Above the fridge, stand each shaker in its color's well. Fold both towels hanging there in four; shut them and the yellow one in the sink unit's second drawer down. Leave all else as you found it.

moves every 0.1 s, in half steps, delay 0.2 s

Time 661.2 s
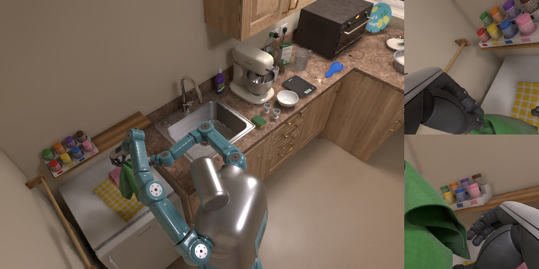C549 R377829478427542446435480573042t515518624i521575625m504576625e486812529 L378794467495600499598505520000t514460625i521448626m504450626e429768405

R495498497
hold
hold
hold
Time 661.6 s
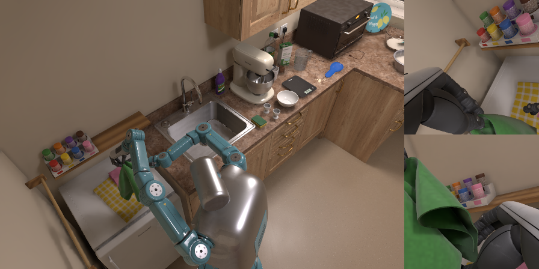C549 R375828476427542446435480573042t515518624i521575625m504576625e484812527 L378795467495600499598505520000t514460625i521448626m504450626e429768405

hold
hold
hold
hold
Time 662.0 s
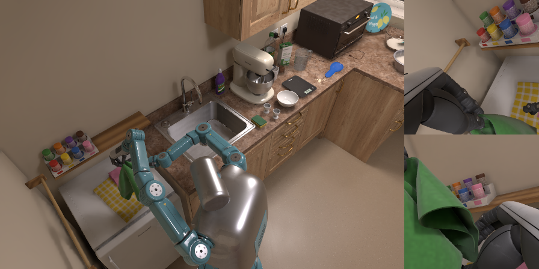C549 R375828476427542446435480573042t515518624i521575625m504576625e484812527 L378795467495600499598505520000t514460625i521448626m504450626e429768405

hold
Rt500502500i500497500m500498500
Rt500504500i500495500m500495500
Rt500504500i500495500
Rt500504500i500495500m500495500
Rt500503500i500495500m500495500
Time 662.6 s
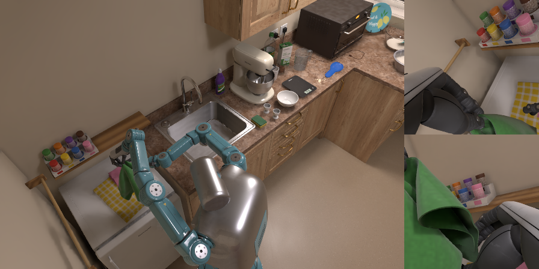C549 R375828476427542446435480573038t515520624i521573625m504574625e484812527 L378795467495600499598505520000t514460625i521448626m504450626e429768405

Rt500503500i500495500m500495500
Rt500504500i500495500m500495500
Rt500504500i500495500m500495500
Rt500504500i500495500m500495500
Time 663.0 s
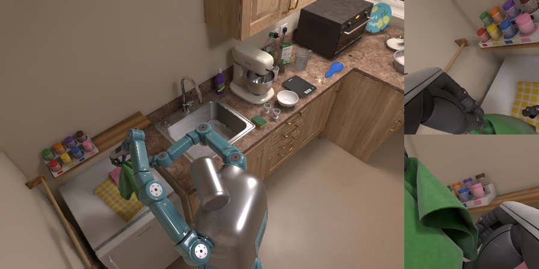C549 R375828476427542446435480573028t515524624i521566625m504567625e484812527 L378795467495600499598505520000t514460625i521448626m504450626e429768405

Rt500504500i500494500m500495500
Rt500504500i500494500m500495500
Rt500504500i500494500m500495500
Rt500504500i500494500m500495500
